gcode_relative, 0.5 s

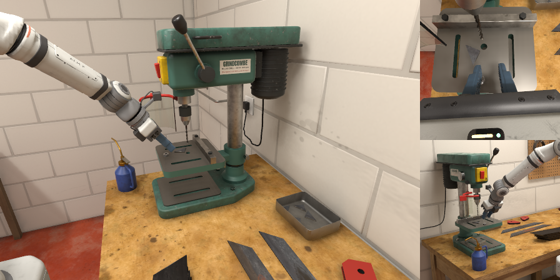R 314 -486 215, 4 -62 -78, -100 -8 2, 28. Camera -436 -381 533, 88 -29 -38, -32 -95 -3

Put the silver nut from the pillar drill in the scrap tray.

G91 G1 X11.1 Y4.6 Z2.4 A2.3 B-0.6 C3.1 S28.4
